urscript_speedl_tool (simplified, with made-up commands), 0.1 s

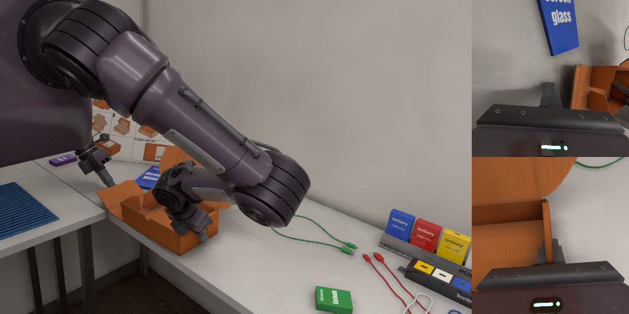R -47 567 850, 33 85 41, 78 -1 -62, 9. L -354 567 1099, 59 80 -13, 65 -56 -52, 0. Base. Camera 1387, 3 37 93, 100 -8 0

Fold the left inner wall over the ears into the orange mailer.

right: speedl(in_tool([0.000, 0.000, 0.000, 0.00, 0.00, 0.00]), a=5)
right: rq_move(254)
left: speedl(in_tool([0.000, 0.000, 0.000, 0.00, 0.00, 0.00]), a=5)
left: rq_move(255)
set_base([0.000, 0.000, 0.00])
